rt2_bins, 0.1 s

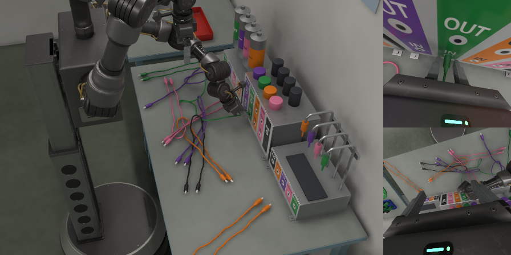R 374 -97 507, 0 0 -100, 0 100 0, 110. L 667 -4 57, 62 1 -78, 0 -100 -1, 30. Base. Camera 117 -1380 1420, 15 69 -70, 98 -22 -1

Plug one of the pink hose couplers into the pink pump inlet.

0 128 128 128 128 128 128 0 123 129 133 127 128 128 185 128 128 128
